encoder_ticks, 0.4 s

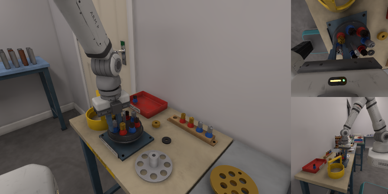R joints -38 22 128 0 29 -52, 378 248 885, 1 0 -100, 100 1 1, 19. Torso joints 486. Base. Camera 227 -193 1243, 47 74 -47, 84 -54 -1
1616,2302,3507,2043,2379,1452,19,486,0,0,2048

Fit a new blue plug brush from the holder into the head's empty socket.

1616,2302,3507,2043,2379,1452,29,486,0,0,2048
